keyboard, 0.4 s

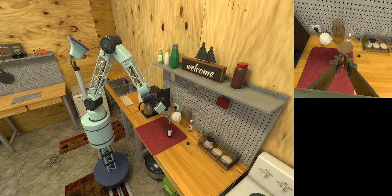R 154 810 1009, 51 82 25, 44 0 -90, 9. Base. Camera 2033, -3 51 86, 100 6 0

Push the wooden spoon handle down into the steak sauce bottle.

> f54 w1 x9
